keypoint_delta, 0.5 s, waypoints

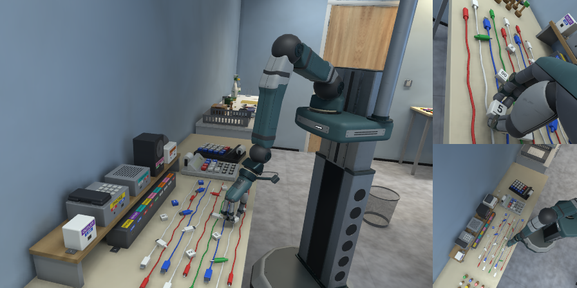R 87 535 804, -3 100 -3, -76 -4 -64, 19, tips 15 29 124, 24 61 125, 7 63 125. Base. Camera 1373, 2 32 95, 100 -5 0

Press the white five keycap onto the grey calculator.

R492464622480500483497499511t501510497i499495498m499496499 B500500500
